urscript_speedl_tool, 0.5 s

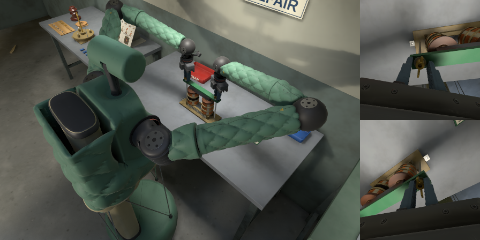R 202 890 997, 0 100 0, 38 0 -92, 17. L 35 890 1175, 0 100 0, 38 0 -93, 31. Base. Camera 1092, -1 74 68, 100 1 0

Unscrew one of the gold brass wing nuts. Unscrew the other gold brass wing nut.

speedl(in_tool([-0.002, 0.002, 0.000, 0.00, 0.00, 0.01]), a=5) # right
rq_move(149) # right
speedl(in_tool([0.002, -0.001, 0.000, 0.00, 0.00, 0.01]), a=5) # left
rq_move(149) # left
set_base([0.000, 0.000, 0.000])
